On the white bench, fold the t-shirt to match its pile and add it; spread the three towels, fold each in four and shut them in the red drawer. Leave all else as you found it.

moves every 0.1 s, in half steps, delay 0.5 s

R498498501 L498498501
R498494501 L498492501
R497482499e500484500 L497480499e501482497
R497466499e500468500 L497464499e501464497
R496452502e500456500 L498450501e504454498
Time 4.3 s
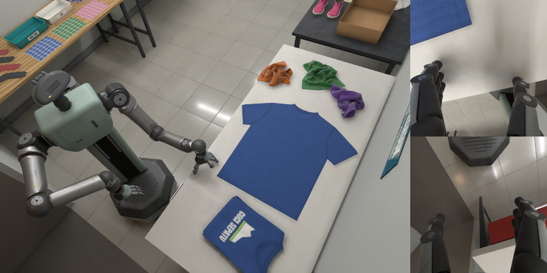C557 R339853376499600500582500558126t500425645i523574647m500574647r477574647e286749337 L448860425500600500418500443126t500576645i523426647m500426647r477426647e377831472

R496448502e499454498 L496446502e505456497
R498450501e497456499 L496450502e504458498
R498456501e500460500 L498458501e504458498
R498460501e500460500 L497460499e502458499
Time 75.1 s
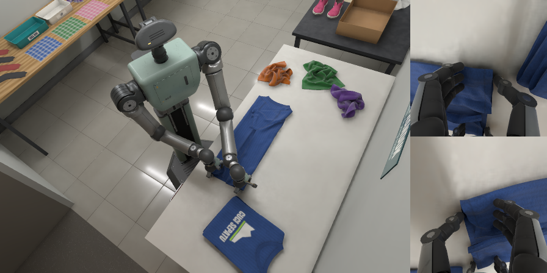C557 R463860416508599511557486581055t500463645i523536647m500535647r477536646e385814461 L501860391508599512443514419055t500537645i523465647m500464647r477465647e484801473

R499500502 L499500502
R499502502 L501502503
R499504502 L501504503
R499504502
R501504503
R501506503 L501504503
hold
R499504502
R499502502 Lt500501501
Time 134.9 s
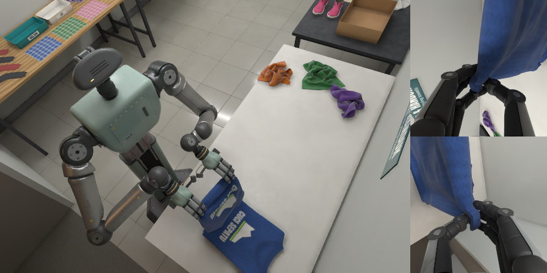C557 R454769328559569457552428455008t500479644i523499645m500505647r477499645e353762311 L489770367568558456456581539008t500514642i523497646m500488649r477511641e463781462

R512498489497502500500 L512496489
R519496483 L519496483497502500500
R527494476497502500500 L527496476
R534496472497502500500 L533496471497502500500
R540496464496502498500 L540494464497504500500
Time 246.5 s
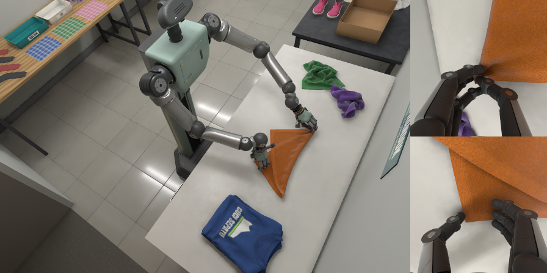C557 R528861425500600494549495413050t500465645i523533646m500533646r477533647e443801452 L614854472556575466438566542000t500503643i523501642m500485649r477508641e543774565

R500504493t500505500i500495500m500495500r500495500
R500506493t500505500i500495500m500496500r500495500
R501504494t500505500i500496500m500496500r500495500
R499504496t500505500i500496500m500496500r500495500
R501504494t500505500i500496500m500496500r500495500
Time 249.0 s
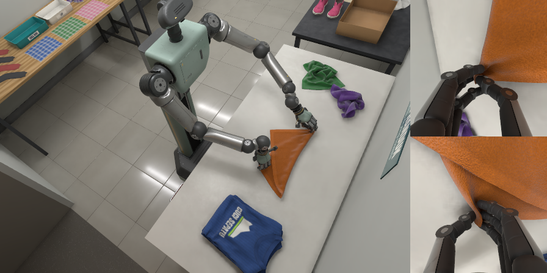C557 R531861420500600494549494413006t500487646i523505647m500510647r477502647e446799449 L614854472556575466438566542000t500503643i523501642m500485649r477508641e543774565

Rt500526486i500489494m500487494r500488493
Ri500490495r500490495
Rt500523487r500493497
Rr500497499
L497494499500502500500
R499504506499498498500 L497476495e509488499
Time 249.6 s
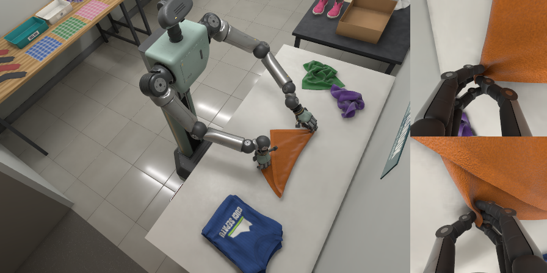C557 R531861420500600494549494413003t500490645i523501645m500511646r477495644e446799449 L614854472556575466438566542000t500503643i523501642m500485649r477508641e543774565

R502504511496498498500 L495456489499504498500e512482504
R503502515496498498500 L494444487499504498500e512482507
R503500515495498496500 L492442488499504498500e512482507
R505500514497498495500 L494436487499504498500
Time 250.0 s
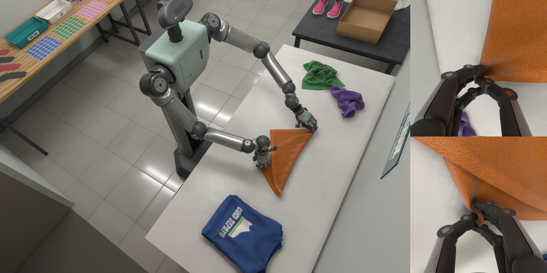C557 R531861420500600494549495413003t500491644i523501645m500512646r477490641e446799449 L614854472556575466438566542000t500503643i523501642m500485649r477508641e543774566

R505498514497498495500 L493436486500506500500
R505494514494496495500 L493432486497506499500
R502490511494496495500 L491428484497506499500
R501488509494496495500 L490428485499506498500
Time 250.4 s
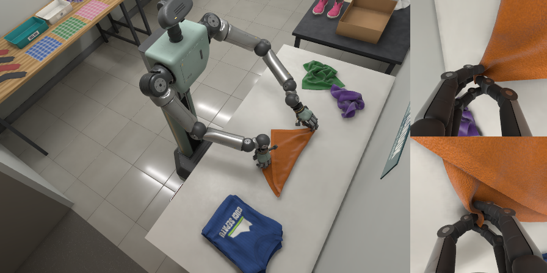C557 R532861422502600491550491414003t500492644i523500644m500512646r477490641e445800449 L613845470556574464439567543000t500503643i523501642m500485649r477508641e546770568

R501486509493498493500m500484494 L490424485499506498500
R500484507493498493500 L490428485497506499500e512476497
R498484508494496492500 L491428484497506499500e513474494
R498482508493496493500 L490428485499508498500e512476492
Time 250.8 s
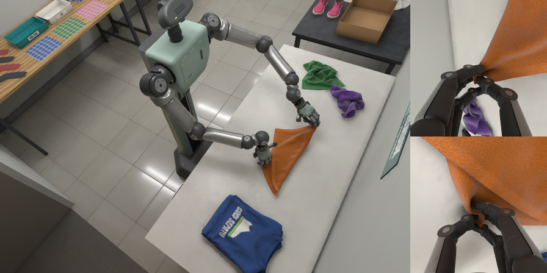C557 R533861425506599487551486415003t500492644i523499644m500513646r477490641e443801449 L612831467555573460442568545000t500503643i523501642m500485649r477508641e548767570

R498480504493496493500 L488432486499508498500e510478493
R497476502493496493500 L491434487496508498500
R497476502493496493500 L491440487496508498500
R494474502492496491500 L492442488
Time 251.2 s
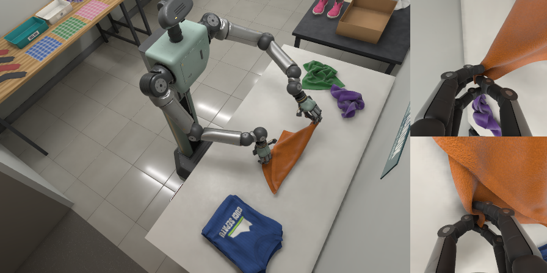C557 R534857427512598482553478418003t500493644i523498644m500513647r477490641e439802448 L610813463554572456445569546000t500503643i523501642m500485649r477508641e551762570

R493470500490496492500 L490446490499504498500
R488462496490498492500 L489446491498502497500
R484452491490498492500 L487448492498500497500
R478444486488498493500 L488452493498498497500
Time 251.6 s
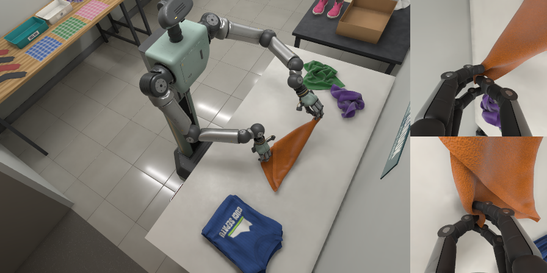C557 R534853428518596476554470421003t500493644i523498644m500513647r477490641e436803446 L608799461552570451449571548000t500503643i523501642m500485649r477508641e552757570

R473436482488498493500m500483494 L488452493496498498500
R470430477487498492500 L488456493496498498500
R470428474487498492500 L488460496498498497500e506484491
R469428473488498493500 L489466498498498497500e505484494
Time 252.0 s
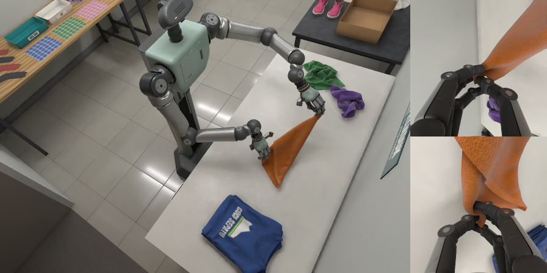C557 R532845427524592470553461425002t500493644i523498644m500513647r477490641e431804443 L607788459553568450451573548000t500503643i523501642m500485649r477508641e554754568

R469430473488498493500 L490474500498498497500
R475434474487496495500 L489484498
R479438473487496495500 L489490498499498498500
R487446470491496494500t500519489 L490494500500496500500
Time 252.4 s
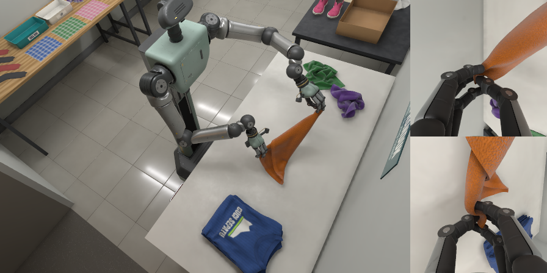C557 R528832423529588463552452429003t500493643i523498644m500514647r477490641e425805440 L605780457555566449451575545000t500503643i523501642m500485649r477508641e555751567

R493448466491494494500e506498501 L490498500
R503450462491492494500 L490498500501496502500
R511452456491492494500 L490500500501496502500
R518454452492492496500 L490500500501496502500
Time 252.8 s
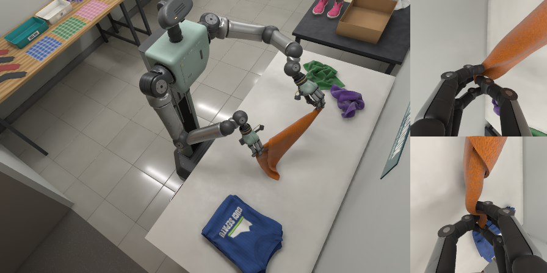C557 R522817417534583456551444435002t500494643i523498644m500514647r477490641e422805439 L603776457556565449452576544000t500503643i523501642m500485649r477508641e555750566

R519456450492494496500 L489504502501496502500
R524458450492494496500 L491504501501496502500
R527460448492492496500 L491506501501496502500
R530464448494492495500 L489506502501496502500
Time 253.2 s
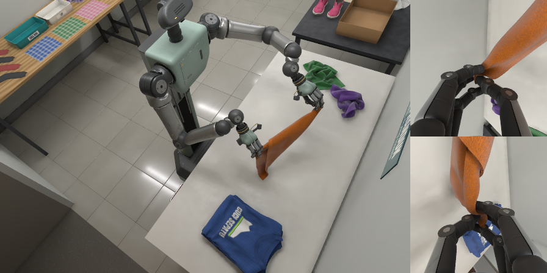C557 R523805408541577452551437442002t500494643i523498644m500514647r477490641e424804438 L601776457557565451450576542000t500503643i523501642m500485649r477508641e555750564

R531464450494494495500 L489508502
R532466451494496495500 L491508501501498502500
R530468452494494495500 L492512503501496502500
R529472454495494496500m500481493 L492512503
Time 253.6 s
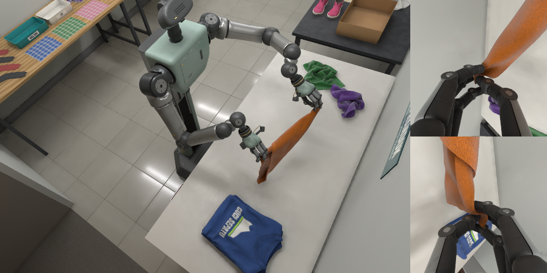C557 R529796397546573450553432449002t500495643i523498644m500514648r477490641e430801435 L600777457558567453448575541000t500503643i523501642m500485649r477508641e555751563

R526474456493496497500 L492512503501498502500
R524476461495496496500 L493512505501498502500
R521478466496496498500 L492510503
R511486480 L495504503
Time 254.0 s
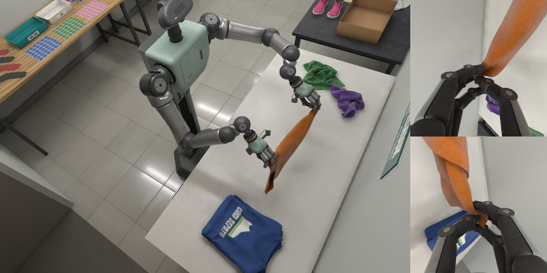C557 R536789386551570449552428454002t500495643i523498643m500515648r477490641e435796429 L599780457558568455446574540000t500503643i523501642m500485649r477508641e554752562

R501494494499500498500
hold
L497498502
hold
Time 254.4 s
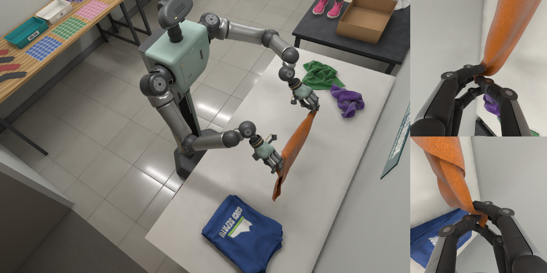C557 R542784376553567448552426458002t500495643i523498643m500515648r477490641e439791423 L597783457558568456445573540000t500503643i523501642m500485649r477508641e554753562

hold
R498498504
L497498502
R498498504
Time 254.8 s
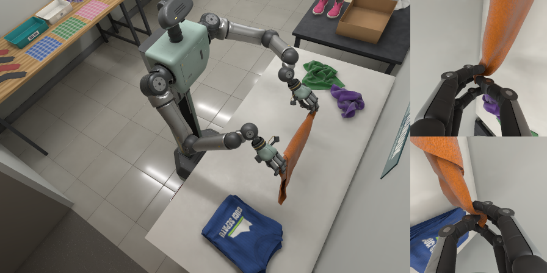C557 R543784376553567448552425458002t500495643i523498643m500515648r477490641e438790422 L597783458558568456445573540000t500503643i523501642m500485649r477508641e554753562

hold
hold
hold
hold
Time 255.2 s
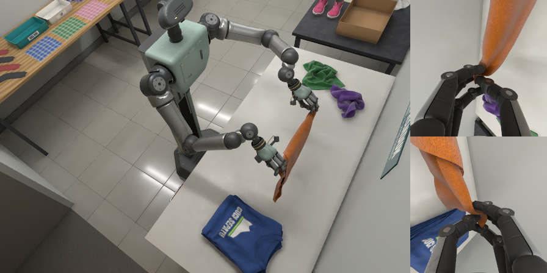C557 R543784376553567448552425458002t500495643i523498643m500515648r477490641e438790422 L597783458558568456445573540000t500503643i523501642m500485649r477508641e554753562

hold
hold
hold
hold
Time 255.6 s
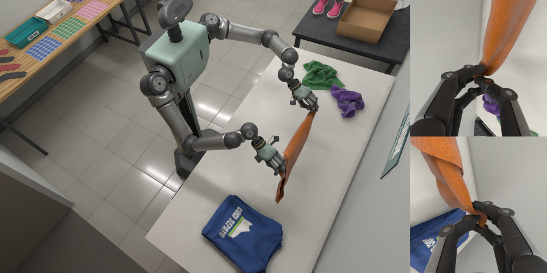C557 R543784376554567448552425458002t500495643i523498643m500515648r477490641e438790422 L597783458558568456445573540000t500503643i523501642m500485649r477508641e554753562

hold
hold
hold
hold
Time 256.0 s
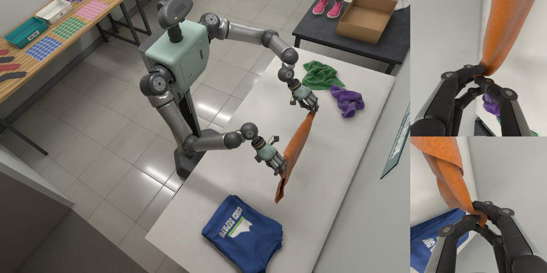C557 R543784376553567448552425458002t500495643i523498643m500515648r477490641e438790422 L597783458558568456445573540000t500503643i523501642m500485649r477508641e554753562

hold
hold
hold
hold
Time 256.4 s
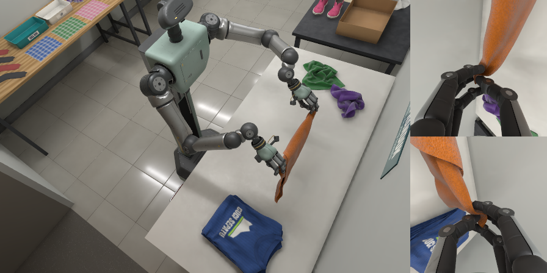C557 R543784376553567448552425458002t500495643i523498643m500515648r477490641e438790422 L597783458558568456445573540000t500503643i523501642m500485649r477508641e554753562

hold
hold
hold
hold
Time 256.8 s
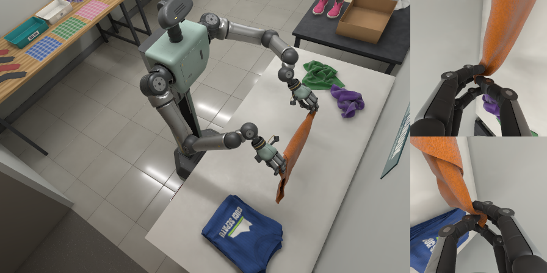C557 R543784376554567448552425458002t500495643i523498643m500515648r477490641e438790422 L597783458558568456445573540000t500503643i523501642m500485649r477508641e554753562

hold
hold
hold
hold
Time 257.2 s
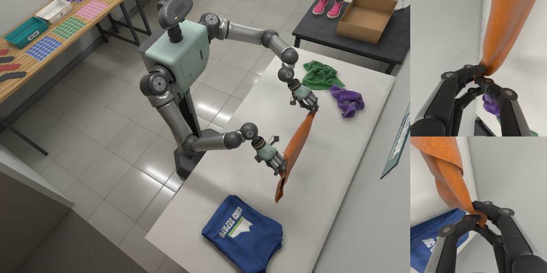C557 R543784376554567448552425458002t500495643i523498643m500515648r477490641e438790422 L597783458558568456445573540000t500503643i523501642m500485649r477508641e554753562

hold
hold
hold
R500508510501498502500 L496490498
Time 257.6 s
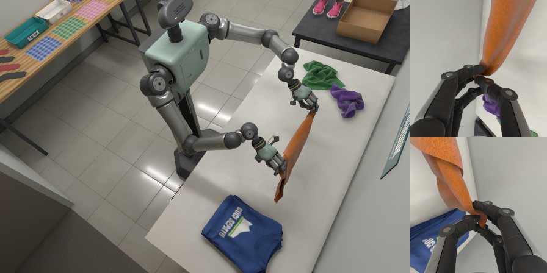C557 R543784376554567448552425458002t500495643i523498643m500515648r477490641e438790422 L597783458558568456445573540000t500503643i523501642m500485649r477508641e554753562

R500520522504496502500 L497480495
R503528529504494502500 L499474491499502498500
R503530532504494502500 L498474489499504498500
R504534538504494502500 L495474486499504498500
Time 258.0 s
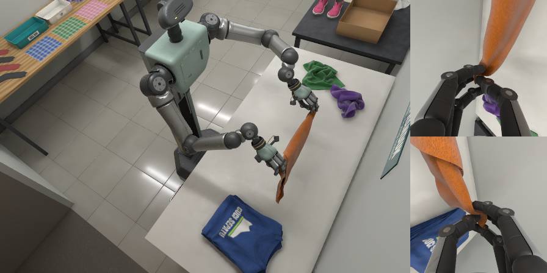C557 R543784376553567448552426458002t500495643i523498643m500515648r477490641e438790422 L597783458558568456445573540000t500503643i523501642m500485649r477508641e554753562

R507536542505494504500 L494470485498504497500
R508536543505494504500 L496468483
R508538548506494505500 L495468482498504497500
R511540551508492504500 L495468479498504497500
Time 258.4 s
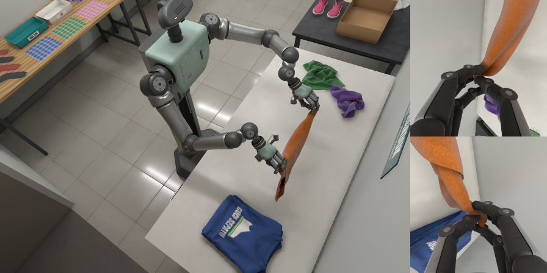C557 R544791383554569452555428458002t500495643i523498643m500515648r477490641e438793425 L597778455558568454446574541000t500503643i523501642m500485649r477508641e554752560

R512536553508492504500 L493468478498504497500
R512536557508492504500 L491466477498504497500
R514536556508492504500 L492466474498504497500
R516532555508492502500e512500511 L492468474498506497500
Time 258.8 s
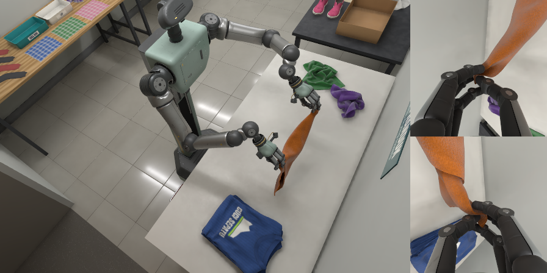C557 R546800392554573458559432458002t500495643i523498643m500515648r477490641e437795429 L597772451558566452449575541000t500503643i523501642m500485649r477508641e555749557

R517530556508494502500e511500512 L489472474498506497500
R517528556510494500500e512504518 L489472474498506497500
R516528559510494500500e512504521 L488472472498506497500
R516522555510494500500 L488476472498504497500
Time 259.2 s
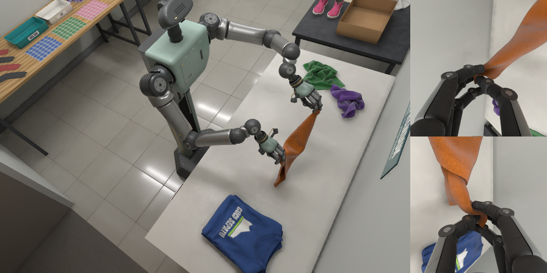C557 R549807403554577464564436457002t500495643i523498643m500515648r477490641e438797434 L596766446558564449451577541000t500503643i523501642m500485650r477508641e555746552

R518522555510494500500 L487476470498504497500
R518520551509494499500 L488478472496504498500
R516516548507494500500 L489480474496504498500e500486486
R514514546507494500500 L486482476498504497500
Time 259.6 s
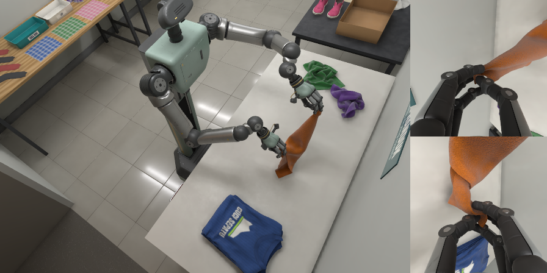C557 R554815417555579473566439456002t500495643i523497643m500515648r477490641e440798438 L594760439557562445455579542000t500503643i523501642m500485650r477508641e555744548

R514510541507496500500 L488482479498504497500
R512508535506496501500 L489486481498504497500
R510506529504496499500 L491488484
R506502515 L493492490
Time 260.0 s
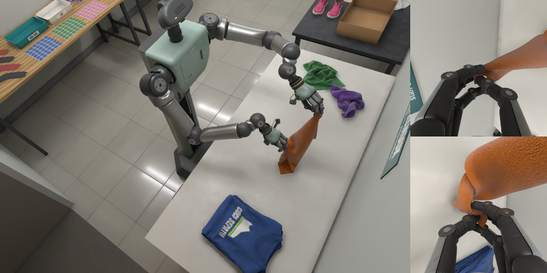C557 R558819428555581480568442455002t500495643i523497643m500515648r477490641e442799442 L592755433556559443458580542000t500503643i523501642m500485650r477508641e554741544

R499500506
hold
hold
R498498501
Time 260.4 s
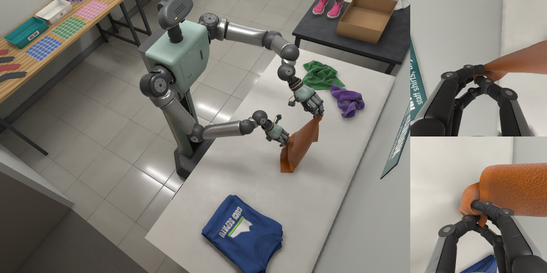C557 R561821434556582485569444455002t500495643i523497643m500515648r477490641e444799445 L591753429556558441460582542000t500503643i523501642m500485650r477508641e554740541

hold
hold
hold
hold
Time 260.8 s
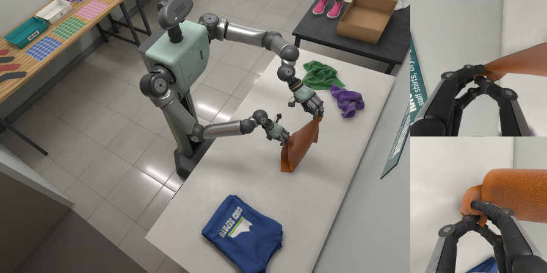C557 R561821435556581485569444455002t500495643i523497643m500515648r477490641e444799446 L590753428556558441460582542000t500503643i523501642m500485650r477508641e554740541

hold
R517506503498500497500 L486494500500502500500
R535516505495498493500 L474490498
R545520506493496490500 L469490494499502498500
R547520509492494488500 L467492494497502499500
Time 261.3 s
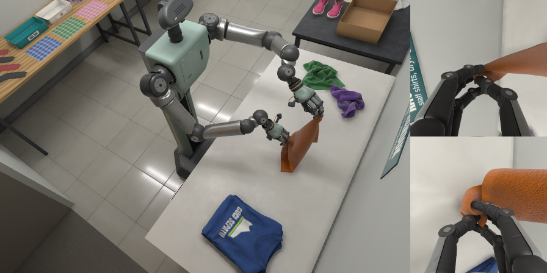C557 R561821435556581485569444455002t500495643i523497643m500515648r477490641e444799445 L590753428556558441460582542000t500503643i523501642m500485650r477508641e554740541

R550518512492496488500 L465494495498504501500
R550516517493496486500 L464492493
R551514521491494484500 L464492490499502498500
R549512522490494485500 L465494488499502498500
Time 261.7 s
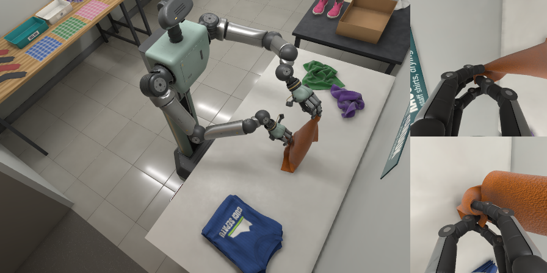C557 R570825436561578483567439458002t500495643i523497643m500515648r477490641e446796440 L586752428556557440461582542000t500503643i523501642m500485650r477508641e553740540

R545508530490494485500 L467496487497504499500
R539506536490492485500e527478508 L469496483
R534502540493488486500 L474498479
R529498543497482488500 L477498477
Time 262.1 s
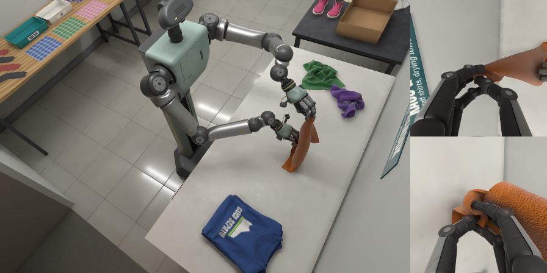C557 R581829440569570481562430465002t500495643i523497643m500515648r477490641e451791436 L579751426555556438462583541000t500503643i523502642m500485650r477508641e552740537

R523496545500476490500 L479500476
R522490546503472493500i500494497 L479502476500498500500
R519488545504472495500 L479504476500498500500
R516484545504474495500 L480504478500498500500
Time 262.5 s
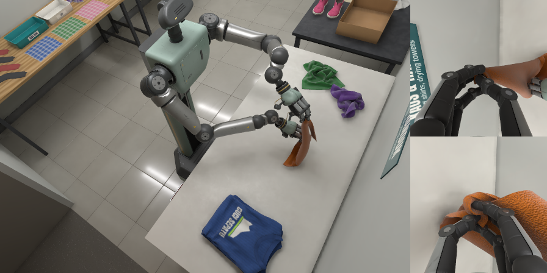C557 R590830446576562481557422473002t500496643i523498643m500515648r477490641e457787438 L574751422554556437463583541000t500503643i523503642m500485650r477508641e551740534

R513484547502474496500 L478504479500498500500
R508484548501476497500 L479504480500498500500
R504486548501476497500 L479504480t500483490m500524490
R502488545502480499500 L480500482498500501500
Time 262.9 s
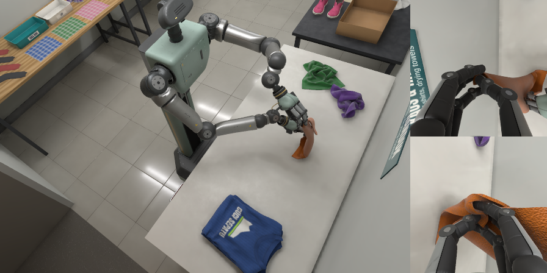C557 R596828456582557498556419482002t500496643i523499644m500515648r477490641e459786439 L570753416554557438462582541000t500502642i523503642m500485650r477508641e549740529

R500496532500486500500 L484494487
hold
hold
R499506513496498505500
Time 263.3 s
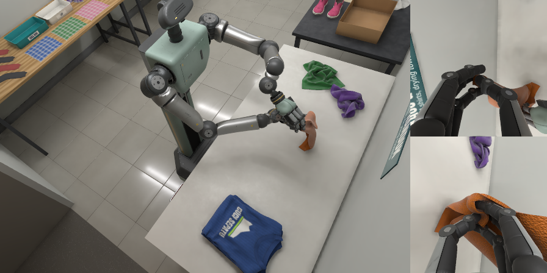C557 R598823463584553511554417489001t500496642i523502646m500515648r477490641e461784439 L568756413555558440461582542000t500502642i523503642m500485650r477509641e546741525

hold
hold
hold
hold
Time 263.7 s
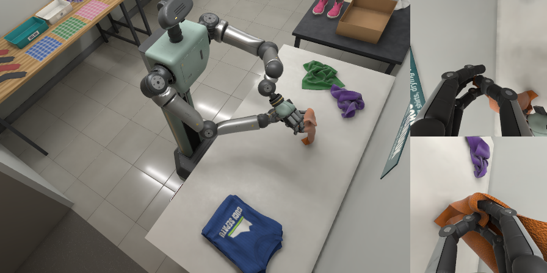C557 R598822466584552516554416490001t500496642i523504646m500515648r477490641e461784439 L567757412555558440460581542000t500502642i523503642m500485650r477510640e546741523

hold
hold
hold
hold
hold
